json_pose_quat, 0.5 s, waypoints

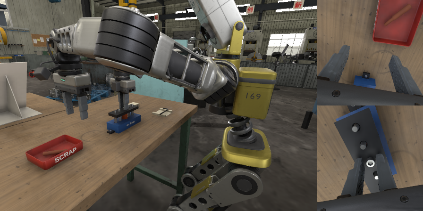R 426 151 943, 0 0 -100, -97 26 0, 20. L 433 382 991, 0 0 -100, 99 -12 0, 64. Base. Camera 4 704 1181, 39 -86 -32, -91 -42 2
{"right": {"position": [0.426, 0.151, 0.943], "rotation": [0.001, 0.609, -0.793, 0.001], "gripper": 0.020}, "left": {"position": [0.433, 0.382, 0.991], "rotation": [0.000, -0.748, -0.663, 0.000], "gripper": 0.064}, "base": [0.000, 0.000, 0.000]}

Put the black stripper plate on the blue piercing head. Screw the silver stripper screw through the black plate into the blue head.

{"right": {"position": [0.426, 0.151, 0.942], "rotation": [0.000, 0.947, -0.320, 0.002]}}
